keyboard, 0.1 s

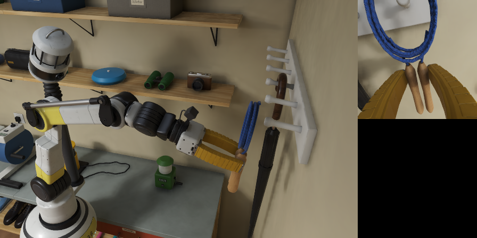R 163 448 563, 92 31 -26, -27 -1 -96, 40. Camera 1245, 0 50 86, 100 0 0

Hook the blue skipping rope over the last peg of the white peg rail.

> d12 f1 s3 x8
